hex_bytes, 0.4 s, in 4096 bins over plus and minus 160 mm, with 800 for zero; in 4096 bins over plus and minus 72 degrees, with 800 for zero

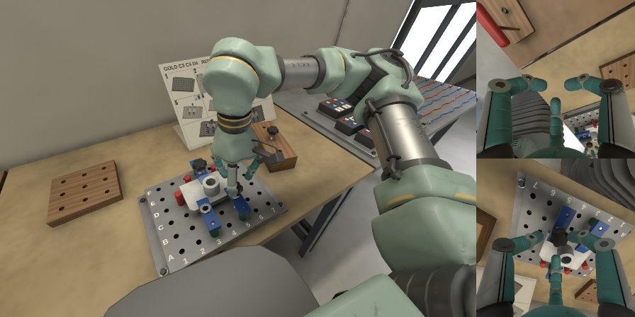R -4 340 292, 1 100 0, -92 1 -39, 46, tips 0 -31 147, 26 15 146, -27 16 146. L -513 255 53, 0 100 0, -54 0 84, 30, tips 0 23 133, 20 -12 132, -20 -12 132. Base. Head -22 43. Camera 469, 0 68 73, 100 0 0

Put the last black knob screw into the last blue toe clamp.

59D4FA7088007FB4B2AD28008008008008008008008008007FC7FE7FE800800800C9A800800800800800800800800800800800800800800
